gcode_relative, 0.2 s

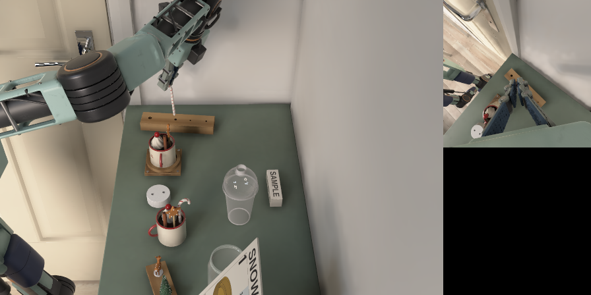R 406 413 1006, -34 22 -91, 51 86 2, 5. Camera 632 -671 1842, -6 72 -69, 100 9 1

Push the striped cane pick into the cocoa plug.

G91 G1 X1.4 Y-14.1 Z7.6 A0.0 B0.5 C-7.5 S0.0
